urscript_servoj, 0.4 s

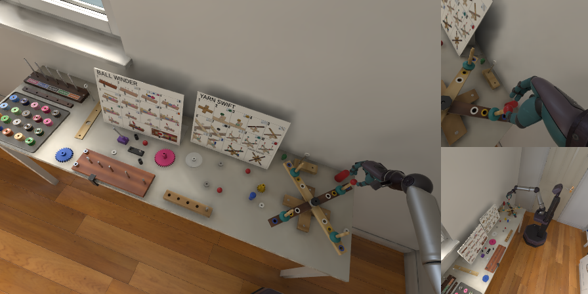R joints 13 34 20 65 7 49 -31, 692 56 227, 0 0 -100, 88 48 0, 31, tips 15 24 125, 24 70 126, 6 70 125, -10 40 66, -21 39 59. Torso joints 515. Base. Camera 119 525 1058, 50 10 -86, 35 -93 10
servoj([0.2258, 0.5993, 0.3508, 1.1308, 0.1249, 0.8628, -0.5478])
rq_move(173)
set_thumb([0.015, 0.024, 0.125])
set_index([0.024, 0.070, 0.126])
set_middle([0.006, 0.070, 0.125])
set_ring([-0.010, 0.040, 0.066])
set_little([-0.021, 0.039, 0.059])
set_torso([0.515])
set_base([0.000, 0.000, 0.0000])

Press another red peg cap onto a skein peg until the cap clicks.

servoj([0.0048, 0.5867, 0.3015, 1.1055, 0.0315, 0.8506, -0.3304])
set_index([0.024, 0.069, 0.126])
set_middle([0.006, 0.069, 0.125])
set_base([0.000, 0.000, -0.0001])
